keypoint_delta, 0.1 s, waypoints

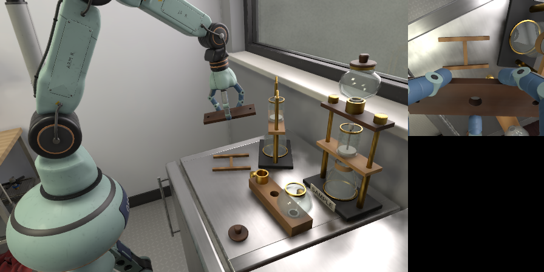R 47 369 841, 13 99 1, 81 -10 -57, 67, tips 0 -40 146, 33 18 146, -41 22 147. Base. Camera 589, -5 48 88, 99 11 0

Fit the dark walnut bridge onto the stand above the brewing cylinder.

R520480501506500480494500516t500504499i495498499m512494499 B500500500
